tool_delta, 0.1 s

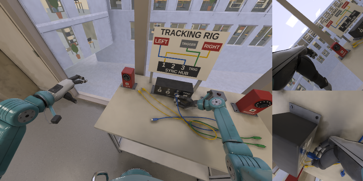R 283 520 427, -78 -4 62, -8 100 -3, 15, tips 14 29 124, 24 58 126, 6 60 124. L -286 353 338, 10 82 56, -32 56 -76, 96, tips 15 12 123, 21 -106 124, 4 -106 125. Base. Head 0 46. Camera 571, 0 72 70, 100 0 0

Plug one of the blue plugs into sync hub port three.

R485500499496501492505t500498500i500501500m500504500 Lt500500500i500500500m500500500 B500500500
